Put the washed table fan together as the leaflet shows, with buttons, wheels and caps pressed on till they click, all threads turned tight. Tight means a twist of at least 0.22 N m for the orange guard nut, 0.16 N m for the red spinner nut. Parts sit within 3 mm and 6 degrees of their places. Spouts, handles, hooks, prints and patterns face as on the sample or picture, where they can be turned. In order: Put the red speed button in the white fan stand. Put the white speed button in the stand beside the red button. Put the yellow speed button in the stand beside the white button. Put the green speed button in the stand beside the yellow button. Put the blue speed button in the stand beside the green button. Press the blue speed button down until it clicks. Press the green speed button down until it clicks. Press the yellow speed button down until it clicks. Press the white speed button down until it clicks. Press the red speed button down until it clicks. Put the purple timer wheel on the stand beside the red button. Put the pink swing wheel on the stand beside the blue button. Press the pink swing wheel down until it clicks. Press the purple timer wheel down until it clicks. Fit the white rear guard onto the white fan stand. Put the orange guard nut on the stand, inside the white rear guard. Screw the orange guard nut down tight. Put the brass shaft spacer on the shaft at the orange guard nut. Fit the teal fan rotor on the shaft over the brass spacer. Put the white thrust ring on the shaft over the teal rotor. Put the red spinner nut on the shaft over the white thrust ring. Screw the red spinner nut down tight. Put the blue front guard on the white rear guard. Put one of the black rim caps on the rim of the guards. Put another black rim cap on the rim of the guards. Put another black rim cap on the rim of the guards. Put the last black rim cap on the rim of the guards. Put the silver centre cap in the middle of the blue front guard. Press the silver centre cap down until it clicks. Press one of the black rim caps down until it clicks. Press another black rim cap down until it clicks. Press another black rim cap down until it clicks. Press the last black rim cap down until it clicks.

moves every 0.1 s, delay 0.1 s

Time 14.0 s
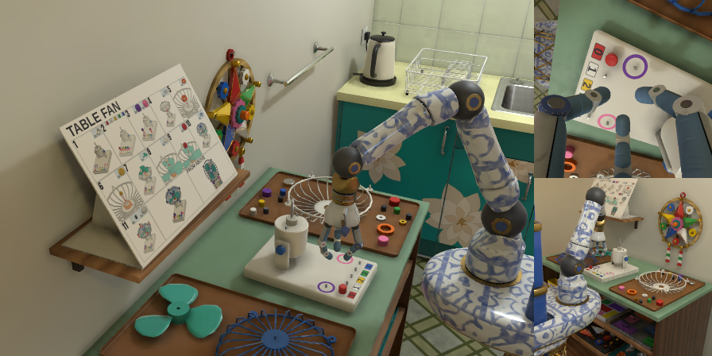C528 R555712558497600495416500554033t500475647i521512646m478512646e629620586

R482476555497501508500
R481481557497501509500
R480487557497501509500e503504523
R480491558497501509500
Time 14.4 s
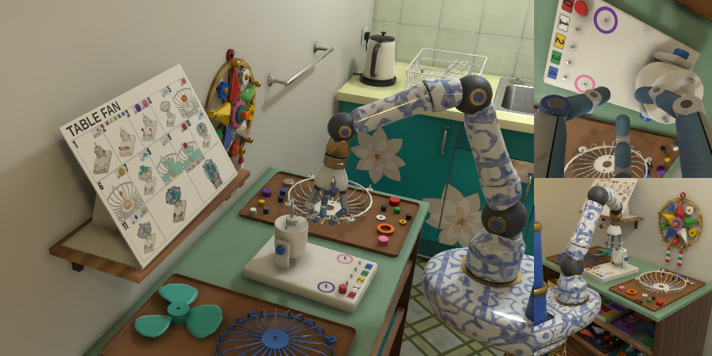C528 R546701581486598490417494555033t500475647i521512646m478512646e634619592

R479495559497501509500
R479500558497501509500
R478505558497501510500
R478508558497501510500
